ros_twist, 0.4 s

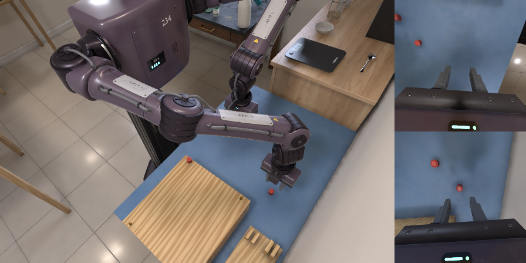R 568 18 106, 0 -1 -100, 100 0 0, 40. L 346 120 168, 0 0 -100, -100 -1 0, 40. Base. Camera 653 -364 901, -45 39 -80, 75 65 -10

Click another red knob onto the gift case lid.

right_twist: {linear: {x: 0.001, y: 0.012, z: -0.061}, angular: {x: 0.00, y: 0.00, z: 0.00}}
right_gripper: {position: 0.040}
left_twist: {linear: {x: 0.068, y: 0.123, z: -0.022}, angular: {x: 0.00, y: 0.00, z: 0.00}}
left_gripper: {position: 0.040}
cmd_vel: {linear: {x: 0.000, y: 0.000}, angular: {z: 0.000}}
